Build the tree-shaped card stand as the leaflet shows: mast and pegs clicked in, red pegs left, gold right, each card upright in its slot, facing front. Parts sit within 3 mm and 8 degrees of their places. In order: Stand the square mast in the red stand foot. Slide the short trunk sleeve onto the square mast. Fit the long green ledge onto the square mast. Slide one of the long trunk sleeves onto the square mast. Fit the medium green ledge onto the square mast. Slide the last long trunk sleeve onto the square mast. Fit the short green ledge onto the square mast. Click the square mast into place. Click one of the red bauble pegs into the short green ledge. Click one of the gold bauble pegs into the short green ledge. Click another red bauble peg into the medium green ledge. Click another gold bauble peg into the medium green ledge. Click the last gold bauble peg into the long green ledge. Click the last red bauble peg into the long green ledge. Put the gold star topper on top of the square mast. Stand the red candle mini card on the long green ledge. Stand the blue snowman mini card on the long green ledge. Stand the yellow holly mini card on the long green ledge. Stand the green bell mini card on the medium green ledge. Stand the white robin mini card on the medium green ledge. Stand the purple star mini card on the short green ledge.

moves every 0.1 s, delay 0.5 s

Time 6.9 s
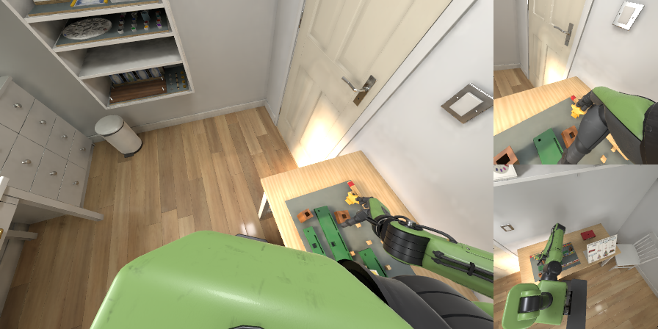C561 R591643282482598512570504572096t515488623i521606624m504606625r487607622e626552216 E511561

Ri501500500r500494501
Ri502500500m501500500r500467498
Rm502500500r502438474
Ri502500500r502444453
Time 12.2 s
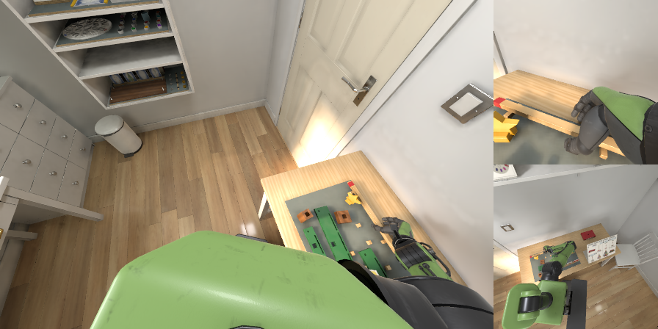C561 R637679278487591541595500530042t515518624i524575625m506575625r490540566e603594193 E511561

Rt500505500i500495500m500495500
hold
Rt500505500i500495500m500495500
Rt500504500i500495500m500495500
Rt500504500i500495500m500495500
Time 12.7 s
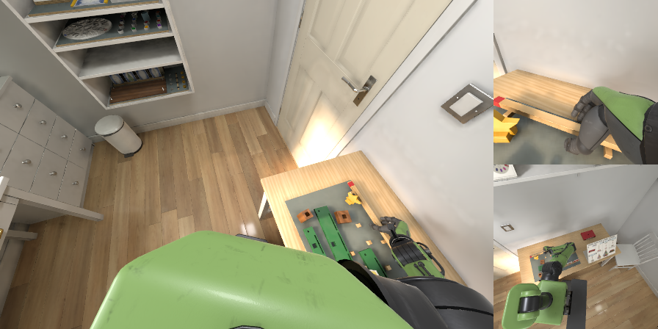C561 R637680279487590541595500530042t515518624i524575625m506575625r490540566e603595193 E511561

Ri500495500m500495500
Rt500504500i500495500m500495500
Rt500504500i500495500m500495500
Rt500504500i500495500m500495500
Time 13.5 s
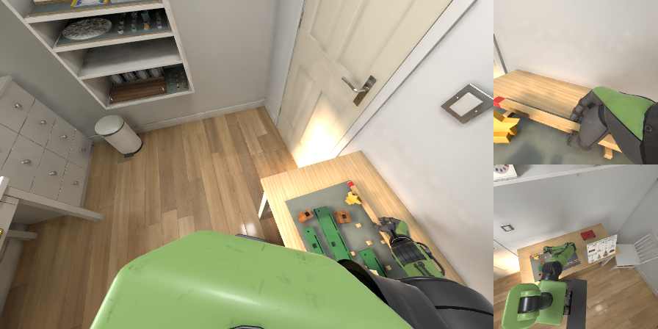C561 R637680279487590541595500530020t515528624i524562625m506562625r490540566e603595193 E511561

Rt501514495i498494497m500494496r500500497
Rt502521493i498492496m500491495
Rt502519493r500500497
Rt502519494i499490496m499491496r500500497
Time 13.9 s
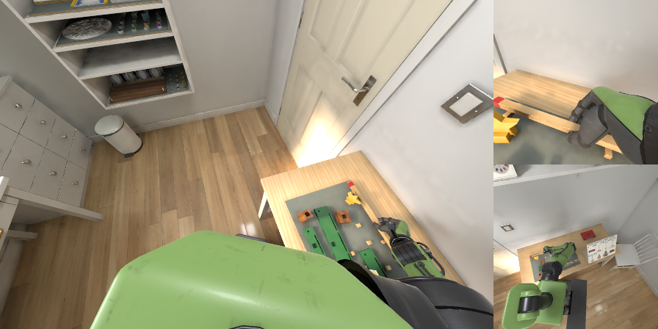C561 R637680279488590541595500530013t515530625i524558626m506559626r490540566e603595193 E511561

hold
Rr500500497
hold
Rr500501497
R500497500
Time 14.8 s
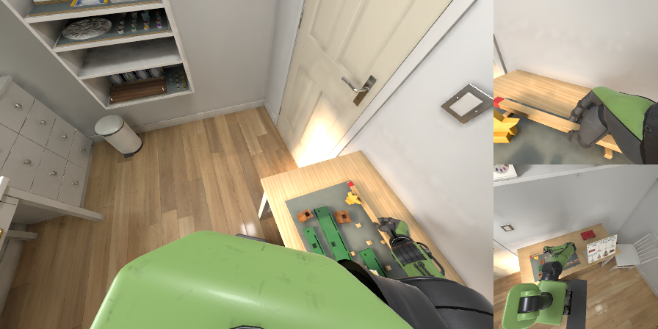C561 R637680279488590541595500530011t515532624i524558625m506558625r490541559e603595193 E511561

R503472501499498502500
R509474502497497499500
R517479503494497494500
R525484503493497489500
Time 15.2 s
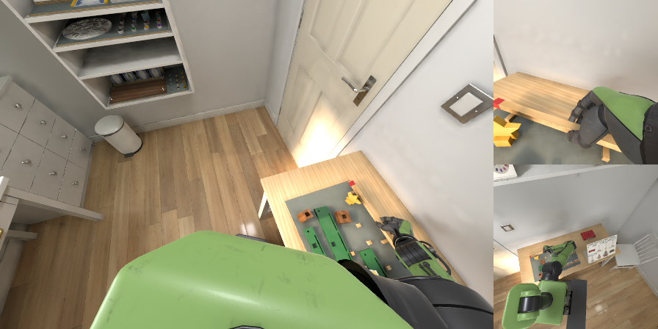C561 R638674279487590541595500530011t515532624i524558625m506558625r490542556e608588193 E511561

R529488501492497486500
R531490499492498485500
R531491497491498485500
R531490497491499485500
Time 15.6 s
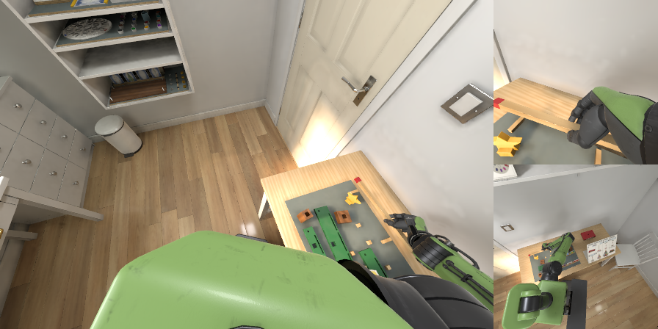C561 R642663280488593536594499534011t515532624i524558625m506558625r490542556e618571199 E511561

R531490496490500485500
R530488495489500486500
R528486495489500487500
R522488496492500490500
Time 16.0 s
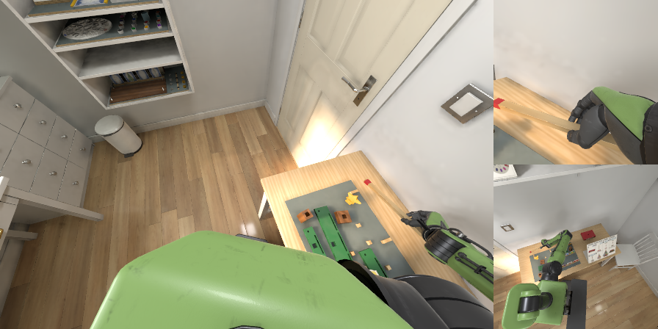C561 R656659279507597524591484538011t515532624i524557625m506558625r490542556e620569202 E511561

R511494498
hold
hold
hold
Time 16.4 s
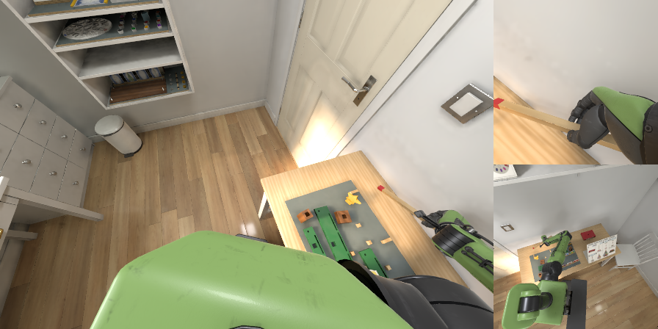C561 R670654276528596509586471542011t515532624i524557625m506558625r490542556e620571204 E511561

B501500496
B501500486
B500500471
R500500499 B500500456
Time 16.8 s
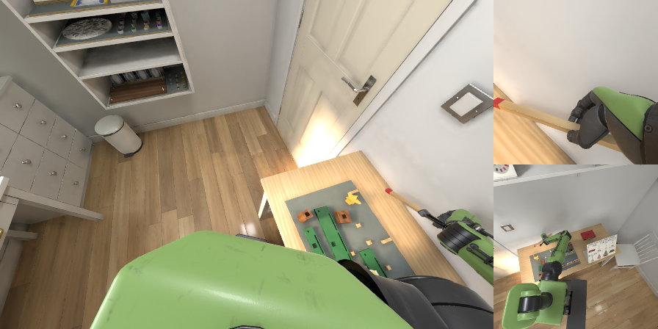C561 R673653275531595506585470543011t515532624i524557625m506558625r490542556e620570204 E511561

R500500497500500500500 B500500443
B500500435
R500499499 B500500430
B500500428
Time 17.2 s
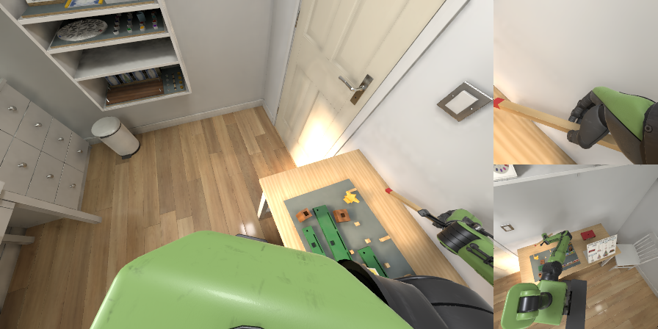C561 R673653275531595506585470543011t515532624i524557625m506558625r490542556e620570203 E511561

B500500428
Rt503519493m500492497r499501500 B500500434
B500500442
B500500454
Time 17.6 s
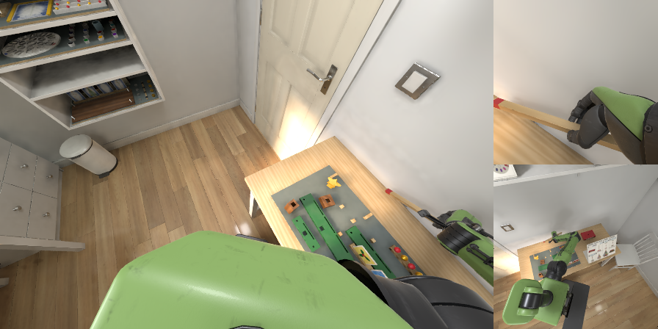C561 R673653275531595506585470543011t515532624i524557625m506558625r490542556e620570204 E511561

R499499502 B500500468
B500500483
R499500502
R499500502
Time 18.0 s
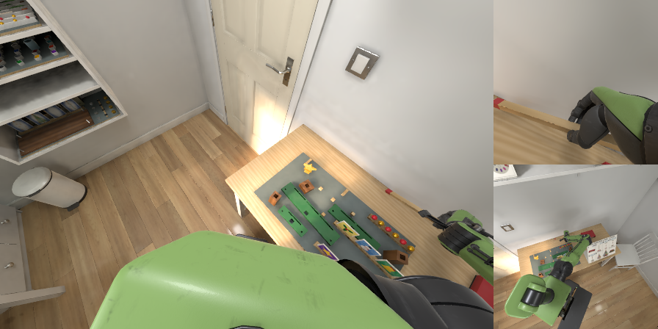C561 R673653275531595506585470543011t516532624i524558625m507558625r489543556e620570204 E511561

hold
hold
hold
E498499
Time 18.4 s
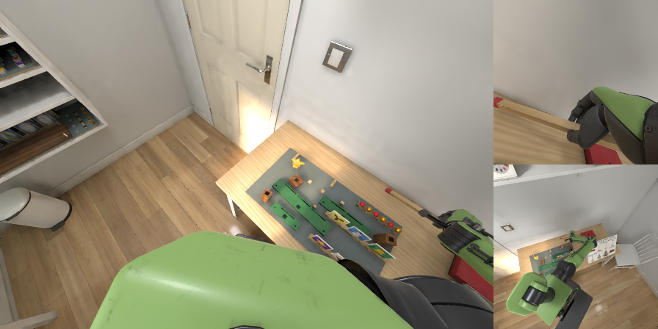C561 R673653275531595506585470543011t516532624i524558625m507558625r489543556e620570204 E511561

E485495
E459488
E427478
E396468
E371460
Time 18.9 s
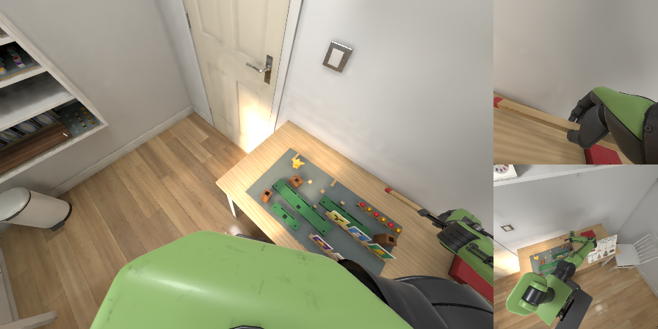C561 R673653275531595506585469543011t516532624i524558625m507558625r489543556e620571204 E511561

E355456
E350455
E356457
E374462
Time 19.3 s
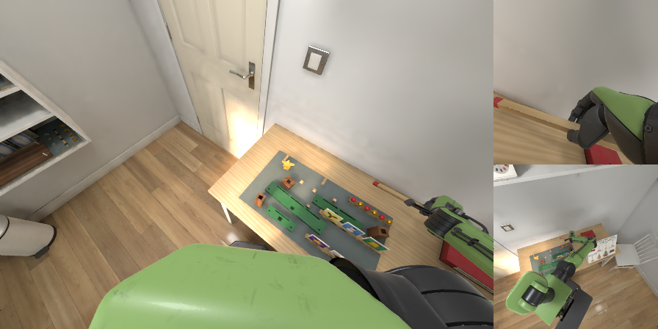C557 R661654307530595512575469559011t516532624i524558625m507558625r489543556e623572227 E500557

E401469
E435480
hold
hold
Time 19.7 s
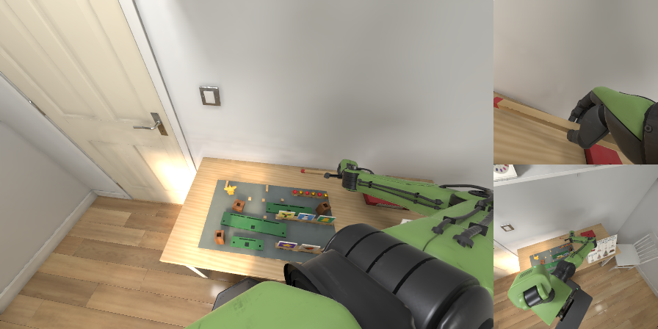C547 R587658383517595527527469591011t516532624i524558625m507558625r489543556e602576296 E465546

hold
hold
hold
hold
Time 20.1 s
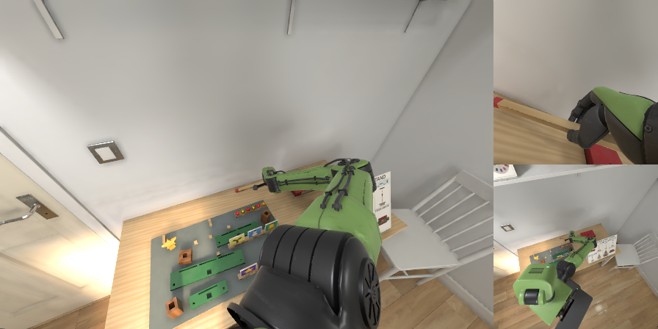C539 R517661404505595531488469595011t516532624i524558625m507558625r489543556e566579330 E441539

R500498501501500499500
R503490509504499493500
R505481516506498487500
R503474517508497484500
R500471513508497482500
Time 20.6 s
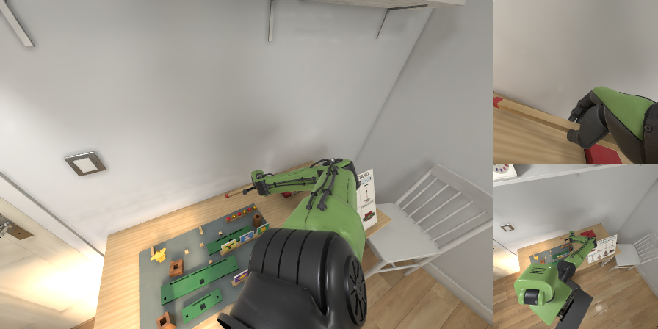C539 R512661404504595531486469594011t516532624i524558625m507558625r489543556e563579332 E440539

R499469509508498482500
R500469506507499482500
R503473504506500482500
R509477503505502482500
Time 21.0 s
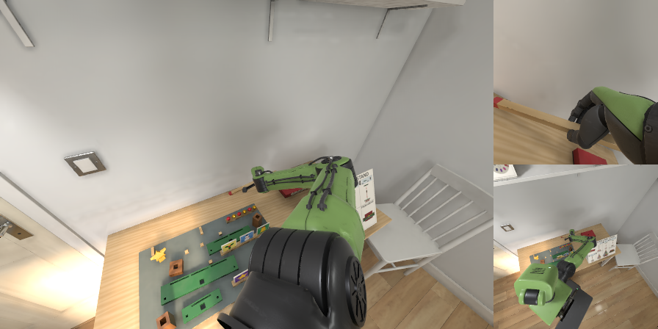C539 R514654410518590539478465591011t516532624i524558625m507558625r489543556e561577334 E440539

R518484504503505483500t504519494i497489496m499491496
R526490507501508483500
R533495512499510484500
R537497517497510485500
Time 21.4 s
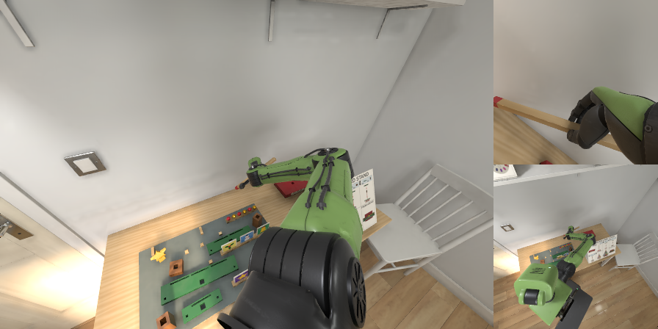C539 R515641414541578548466464587011t516532624i524558625m507558625r489543556e558573336 E440539

R538497521495510486500
R537494524494510487500
R535491526493508488500t501519494
R535488525492507489500
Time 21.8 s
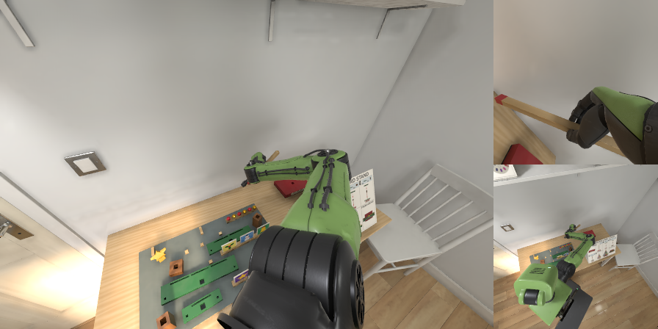C539 R526636417563564544467471590011t517532624i524558625m507557625r489543556e558577336 E440539

R538488524491506490500
R541490521491504490500
R542492515494500490500
R539497509497497490500
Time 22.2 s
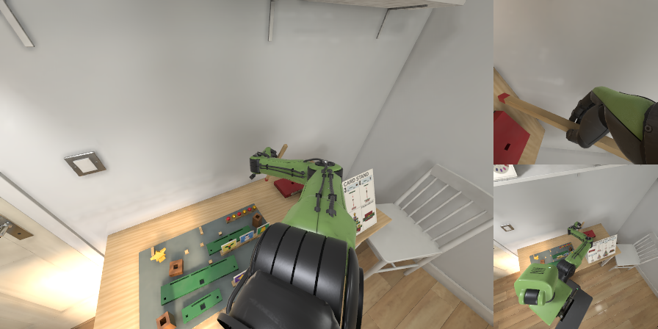C539 R543633426580553528476485596011t517532624i523558625m507557625r489543556e554585335 E440539

R525504501501493493500
R510510494504490497500
R503513492504489499500
R503513493503490501500
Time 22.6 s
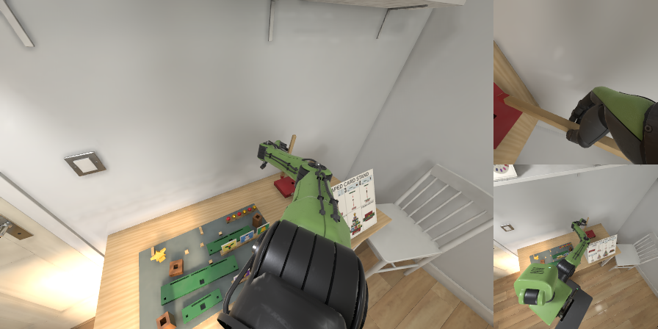C539 R560629435588544517481501598011t517532624i523558625m507557625r489543556e549586337 E440539

R503512496501492503500
R504510499499495503500t500519493i498489496m499493497
R502506500
hold
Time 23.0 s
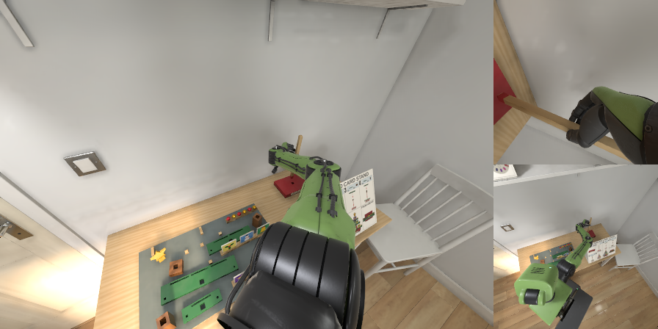C539 R567633434588537529469499595011t517532624i523558625m507557625r489543556e556581335 E440539

hold
hold
hold
hold
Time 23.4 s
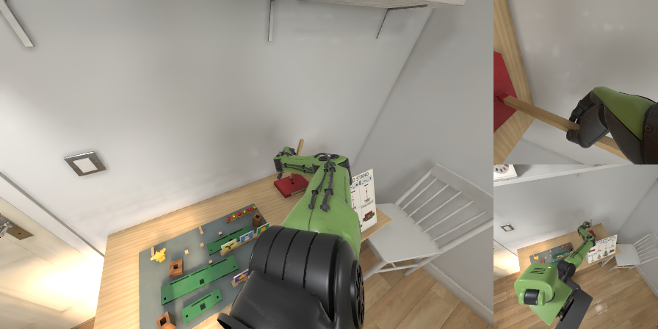C539 R569637433584539536461498592011t516532624i523558625m506558625r489543556e559578334 E440539

R502499499
hold
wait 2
R503501500499495500500
R506503500497490499500
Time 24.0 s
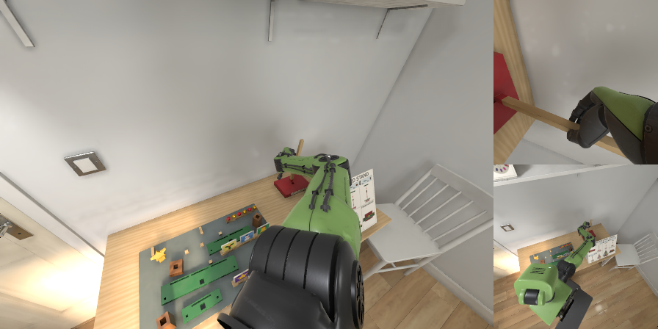C539 R569637433584539536461498592011t516532624i523558625m506558625r489543556e559578334 E440539

R507502500496488499500
R504501499497492500500
hold
hold
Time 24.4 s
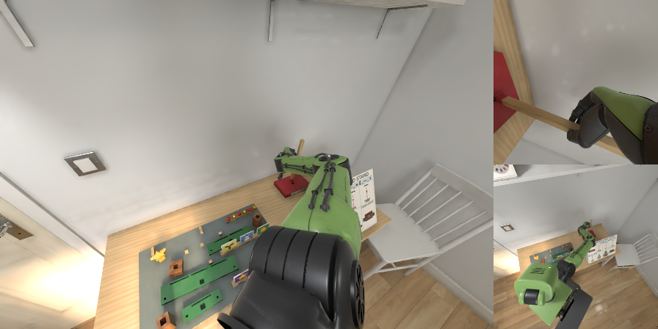C539 R569637433584539537461498592011t516532624i523558625m506558625r489543556e560576335 E440539

hold
hold
hold
R500500499500501499500
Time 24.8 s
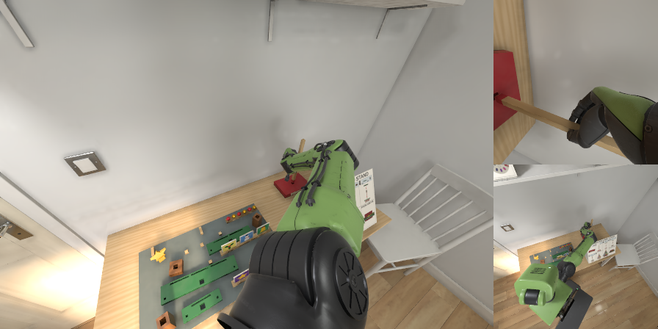C539 R571638434579540547448502585011t516532624i523558625m506558625r489543556e558566338 E440539

R500502499500502499500
R500503500499502500500
R500503501499502500500t500518493
R501502501
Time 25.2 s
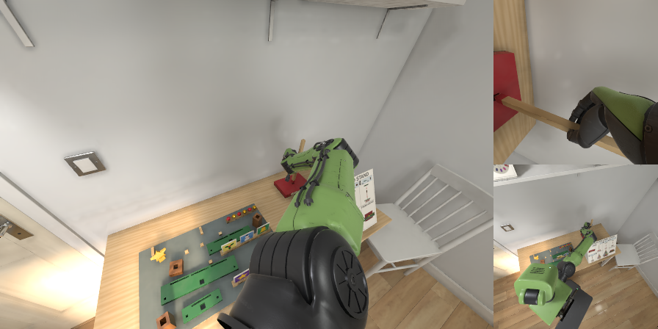C539 R571638434579540546448502586011t516532624i523558625m506558625r489543556e559567337 E440539

R500502501500501500500
hold
R500500500500500500500
hold
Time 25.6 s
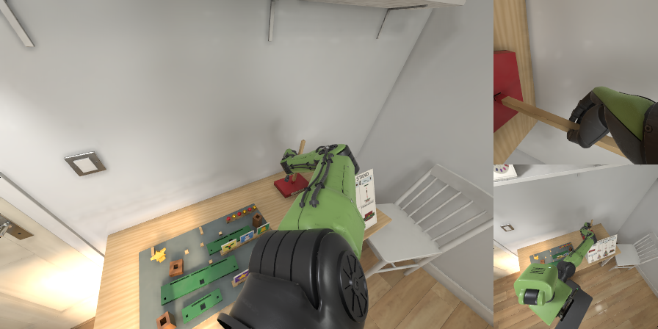C539 R571639434580540544451503587011t516532624i523558625m506558625r489543556e560573335 E440539

hold
hold
R500502501499501500500t500522492i498488495m499491496
R501505502498502500500t501528489i498485494m499488494
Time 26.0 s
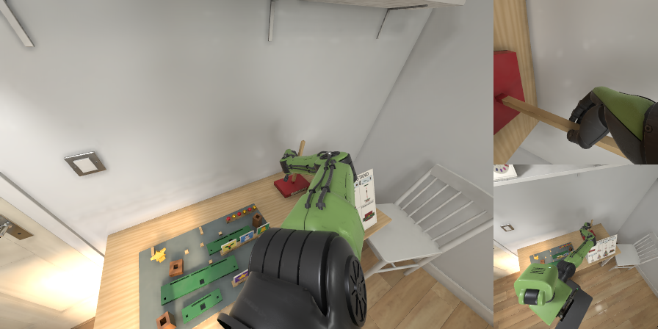C539 R572640434581540543452503588011t516532624i523558625m506558625r489543556e561575334 E440539

R502508503t501528488i498484494m499487494
R502508503498501501500t501529488
R502507503498500501500m500487494
R501505502
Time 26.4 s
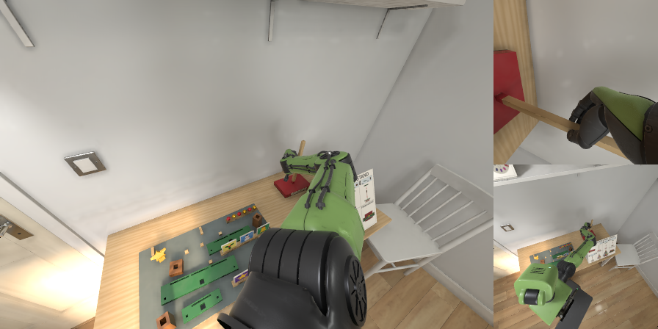C539 R572640434581540542452504588011t516532624i523558625m506558625r489543556e560576334 E440539

R501506500499500501500
R500507499499500501500
R500509499498500501500
R501510500
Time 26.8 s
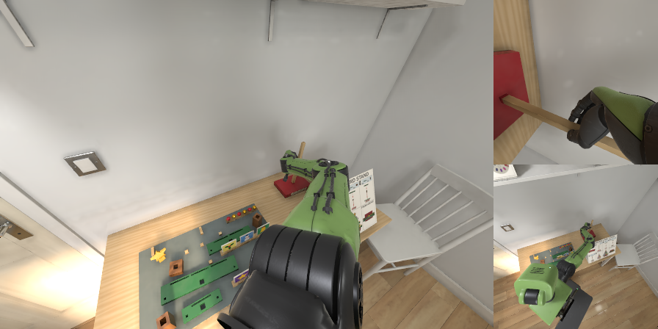C539 R573644436581543540454506588010t516532624i525558625m505557625r489543556e559583333 E440539

R502511500498499501500
R503512500
R503513501498499501500
R503513501t505530487i496484493
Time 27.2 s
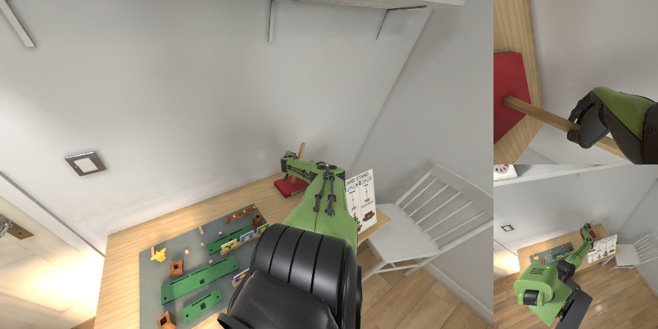C539 R573645436581544539454506588010t515532624i525558625m506557625r489543556e557586334 E440539

Rm499486492
hold
R504512500
hold
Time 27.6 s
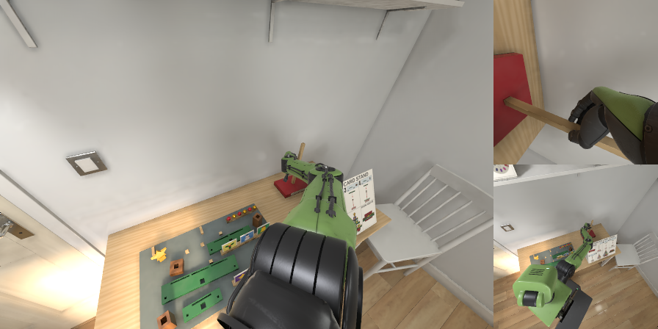C539 R573646437580545539453507588010t512532624i525558626m506557625r489543556e556588334 E440539

R505511499
hold
hold
R504506502
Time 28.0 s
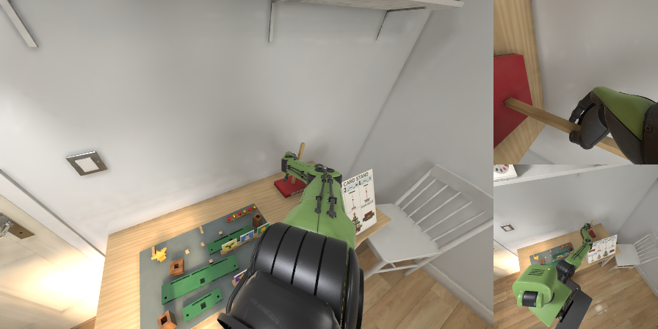C539 R573647437580545539453507588010t511532624i523558625m503557625r489543556e556588334 E440539

R503501503500500500500
R504499503
R503497502501500500500
Ri497485494
hold
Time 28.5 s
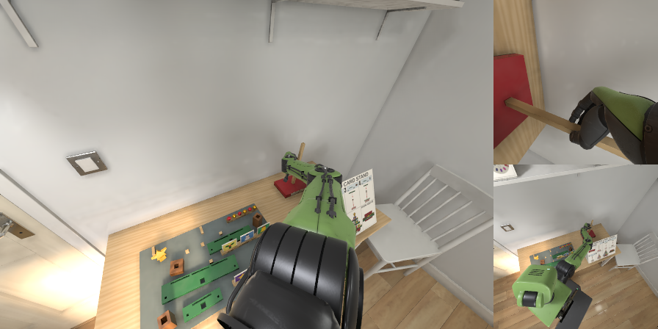C539 R573647437580545540453507588010t511532624i523558625m503557625r489543556e556588334 E440539

Rt505530488
hold
hold
Rt502516495i499492497m501493497
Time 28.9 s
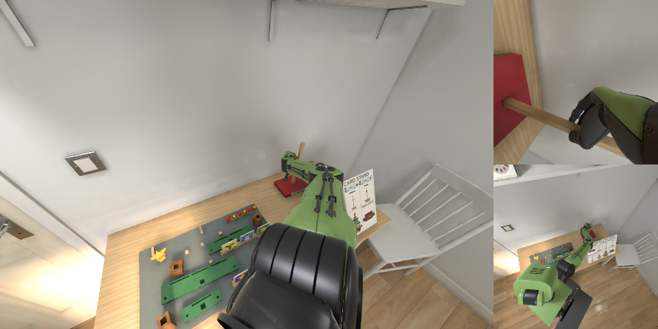C539 R573646437580545540453506588010t512532624i524558625m504557625r489543556e557586333 E440539

Rt501500500i501500500m500499500
Rt500499500i500502500m500501500
Rt500498500i499503500m499503500
Rt499497500i499504500m499504500
Rt500493500i500509500m500509500r500499502
R500499500t501489500i501512500m501513500r501498506
Rt502493500m502511500r501497507
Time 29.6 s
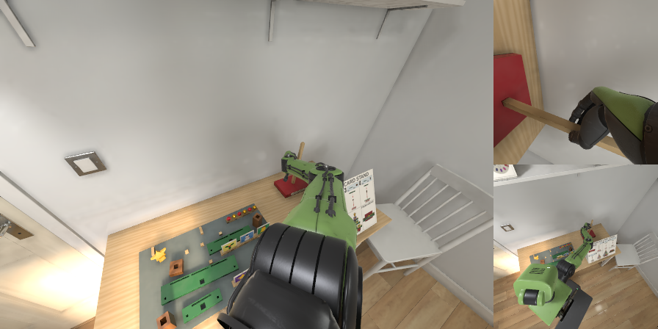C539 R573646437580545540453506588013t513531624i523559626m504558625r489543556e557586333 E440539

Rm502506500r501498506
Rm502502500r500499504
Rt501500500r500500503
hold
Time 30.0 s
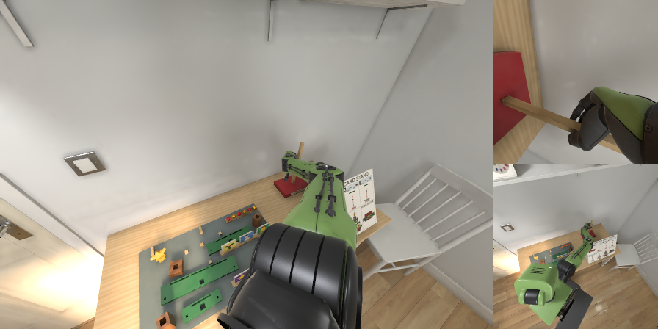C539 R573646437580545540453506588024t512526624i523566626m503564625r489542557e557586333 E440539

hold
hold
hold
R491495496501501498500
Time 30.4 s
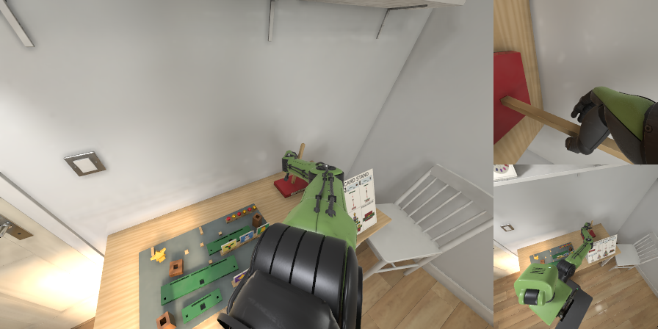C539 R573646437580545540453506588038t514520624i523573626m506573625r490540565e557586333 E440539

R481491492502501497500
R472487487503501497500
R467487484504501498500
R467498486502497503500
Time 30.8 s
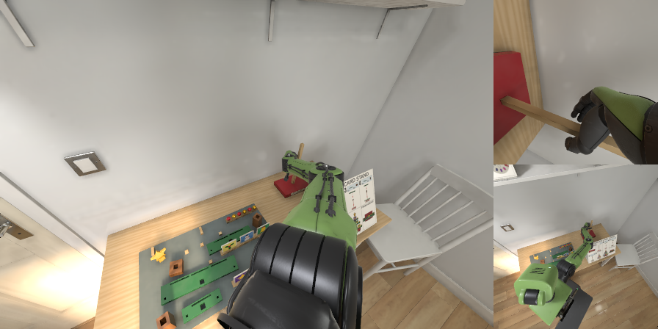C539 R573646437580545540453506588038t515520624i523573626m506573625r490540566e557586333 E440539

R471512490499492510500
R480521493496490514500
R488524495494490515500
R493525494492491515500
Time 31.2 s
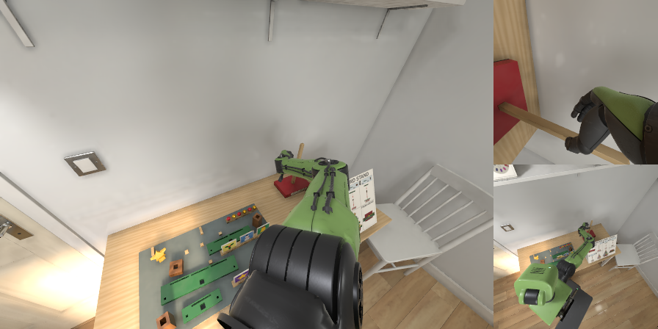C539 R562640432582540541454504589038t515520624i523573626m506573625r490540566e559579334 E440539

R494524492491491515500
R495523490490492515500
R495521488489493515500
R497519485488494514500
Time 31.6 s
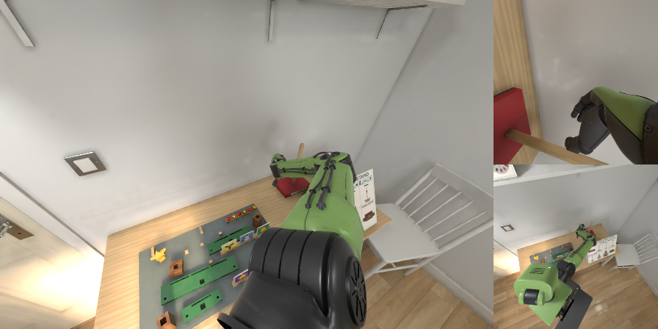C539 R552648429568556548442499582038t515520624i523573626m506573625r490540566e561575334 E440539

R497517483488495514500
R497515481487496514500
R499514478486496513500
R500511477486497512500
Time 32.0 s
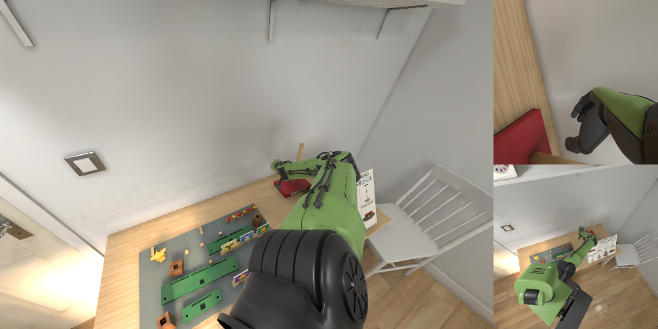C539 R549659425547575546434496575038t515520624i523573626m506573625r490540566e562574334 E440539

R500509475485498512500
R500507474484498511500
R501505473484498510500
R502503472484499510500
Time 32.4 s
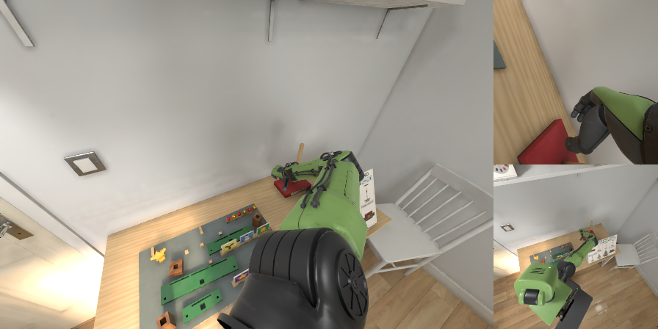C539 R547667416528591532429497571038t515520624i523573626m506573625r490540566e564574333 E440539

R503502471483500509500
R503500470483501508500
R503498472484501507500
R502498482489500505500
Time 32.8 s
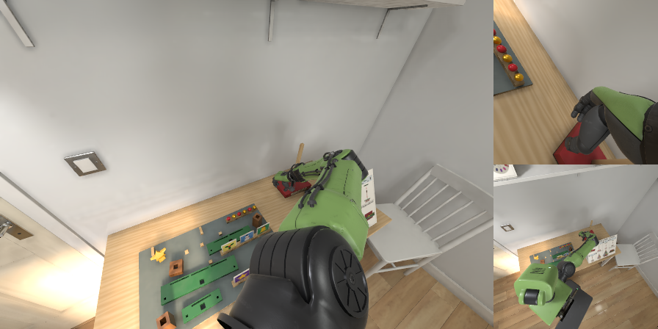C539 R547670404511599511427501569038t515520624i523573626m506573625r490540566e564572332 E440539

hold
R500499499499500500500
hold
hold
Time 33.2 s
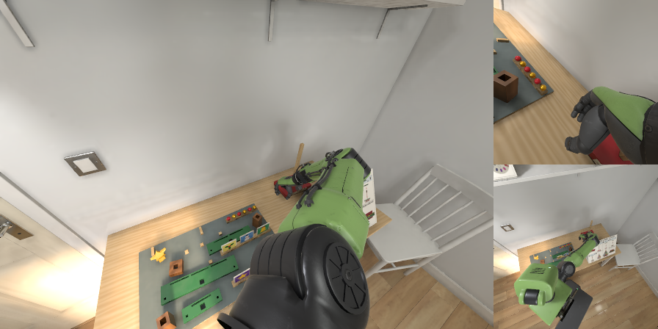C539 R548671391498599486427508568038t515520624i523573626m506573625r490540566e565571332 E440539

R499495500e500495500
R500487500e500487500
R500479499e500481500
R500475498e500477500
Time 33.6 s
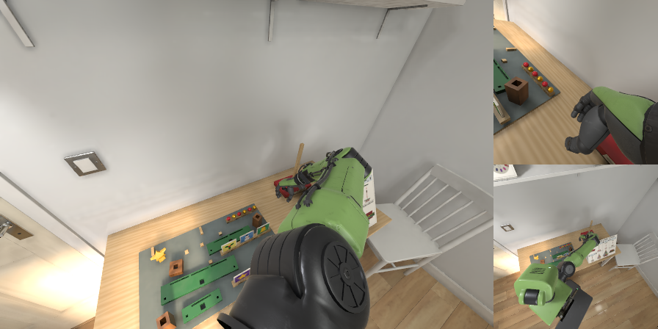C539 R548670389497598482427510568038t515520624i523573626m506573625r490540566e565571332 E440539

R500477499e500477500
R500482499e501481499
R499490499e501489499
hold
